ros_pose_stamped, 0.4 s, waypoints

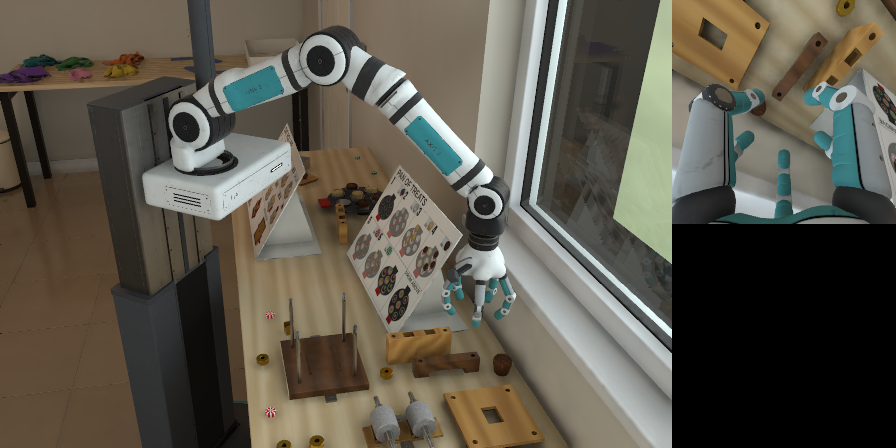R 701 26 1012, -1 0 -100, -29 96 1, 83, tips 0 -49 147, 47 -15 147, 29 40 147, -29 40 147, -47 -15 147. Base. Camera 917 -1094 1773, -39 80 -46, 90 43 0
pose: {position: {x: 0.7005, y: 0.0261, z: 1.0118}, orientation: {x: 0.148, y: -0.989, z: -0.002, w: 0.005}}
gripper: {position: 0.0829}
thumb: {thumb_x: 0.0000, thumb_y: -0.0495, thumb_z: 0.1471}
index: {index_x: 0.0467, index_y: -0.0154, index_z: 0.1470}
middle: {middle_x: 0.0294, middle_y: 0.0400, middle_z: 0.1465}
ring: {ring_x: -0.0289, ring_y: 0.0399, ring_z: 0.1471}
little: {little_x: -0.0466, little_y: -0.0153, little_z: 0.1468}
base: {forward: 0.0000, left: 0.0000, turn_left: 0.000}

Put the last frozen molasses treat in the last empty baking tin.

pose: {position: {x: 0.7500, y: 0.0217, z: 0.9295}, orientation: {x: 0.147, y: -0.989, z: -0.001, w: 0.001}}
gripper: {position: 0.0827}
thumb: {thumb_x: 0.0000, thumb_y: -0.0488, thumb_z: 0.1471}
index: {index_x: 0.0463, index_y: -0.0151, index_z: 0.1469}
middle: {middle_x: 0.0284, middle_y: 0.0390, middle_z: 0.1465}
ring: {ring_x: -0.0287, ring_y: 0.0392, ring_z: 0.1471}
little: {little_x: -0.0462, little_y: -0.0152, little_z: 0.1468}
base: {forward: 0.0000, left: 0.0001, turn_left: 0.000}
